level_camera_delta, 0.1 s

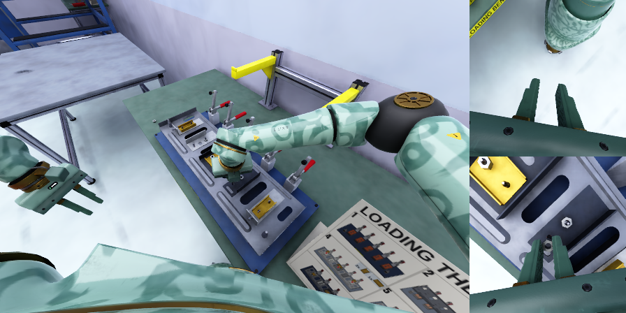R -7 464 276, 0 98 19, 99 -3 16, 15. L -398 429 161, 34 93 -13, -34 0 -94, 24. Base. Head 10 52. Camera 588, 0 79 62, 100 0 0

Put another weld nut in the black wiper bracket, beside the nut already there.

R500504499499500501485 L500500500 B500500500
